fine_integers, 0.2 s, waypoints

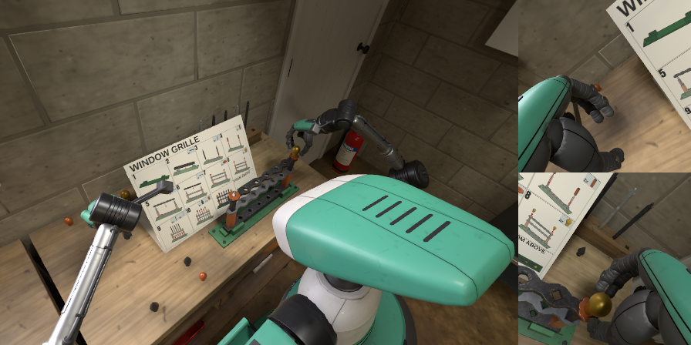R 435 -335 227, -1 2 -100, 100 -6 -1, 32, tips 14 23 125, 24 70 125, 6 70 125, -10 40 63, -21 40 56. L 523 235 213, 1 -2 -100, -100 1 -1, 39, tips 15 -20 124, 24 -74 126, 7 -74 125, -10 -40 66, -21 -39 59. Base. Camera 98 322 815, 41 -57 -71, -71 -69 15
43455,-33546,22650,-22796,-21362,-96,3217,1431,2327,12454,2361,7041,12528,636,7047,12542,-1008,4013,6316,-2149,3982,5633,52271,23455,21312,22070,-22299,305,3910,1538,-1987,12431,2403,-7372,12558,666,-7422,12547,-1003,-4023,6585,-2129,-3877,5944,0,0,0

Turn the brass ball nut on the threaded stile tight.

43404,-33557,22545,-17890,-25685,-112,3164,1386,2349,12450,2455,7069,12528,635,7112,12545,-1008,4013,6516,-2149,3883,5933,52296,23485,21366,22072,-22299,302,3949,1543,-1997,12432,2423,-7425,12556,573,-7432,12545,-944,-3995,6473,-2079,-3847,5859,12,2,-1
